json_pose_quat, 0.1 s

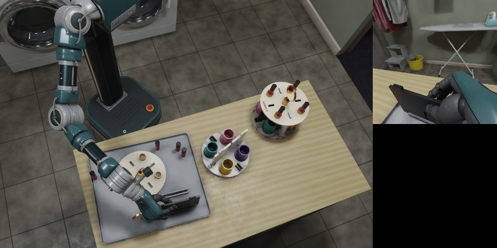R 712 -368 932, 36 56 -74, 87 -50 4, 0, tips 18 37 125, 27 52 126, 4 52 124, -13 51 122, -27 51 110. Base. Camera 853 -566 2175, -23 35 -91, 75 66 7
{"arm": {"position": [0.712, -0.368, 0.932], "rotation": [0.161, -0.804, -0.474, -0.320], "gripper": 0.000, "thumb": [0.018, 0.037, 0.125], "index": [0.027, 0.052, 0.126], "middle": [0.004, 0.052, 0.124], "ring": [-0.013, 0.051, 0.122], "little": [-0.027, 0.051, 0.110]}, "base": [0.000, 0.000, 0.000]}

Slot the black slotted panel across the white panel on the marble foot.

{"arm": {"position": [0.712, -0.369, 0.946], "rotation": [0.161, -0.804, -0.475, -0.321], "thumb": [0.019, 0.070, 0.108], "index": [0.020, 0.035, 0.117], "middle": [0.005, 0.045, 0.121], "ring": [-0.012, 0.046, 0.120], "little": [-0.027, 0.049, 0.110]}}
